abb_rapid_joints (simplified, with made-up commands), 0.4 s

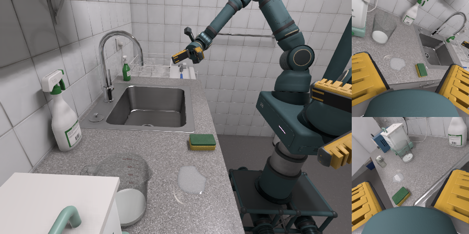R joints 9 27 3 115 86 49 53, 577 -78 1188, 44 86 -24, 82 -50 -29, 87. L joints 52 -1 -8 121 70 67 72, 393 457 1232, 84 -42 -35, -27 -87 40, 87. Torso joints 192. Camera 613 709 1376, -1 -86 -52, -100 -2 4
T_ROB_R: MoveAbsJ [9.1,26.6,3.4,115.4,86.5,49.5,53.2], v10, fine, tool0;
T_ROB_R: g_MoveTo 87.0;
T_ROB_L: MoveAbsJ [52.0,-0.6,-8.5,120.6,69.5,67.4,72.2], v10, fine, tool0;
T_ROB_L: g_MoveTo 87.0;
Set_torso [191.5];

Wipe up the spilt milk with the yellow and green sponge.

T_ROB_R: MoveAbsJ [-1.7,33.4,6.8,112.3,97.9,30.5,59.2], v300, fine, tool0;
T_ROB_L: MoveAbsJ [52.0,-0.6,-8.5,120.5,69.5,67.4,72.2], v10, fine, tool0;
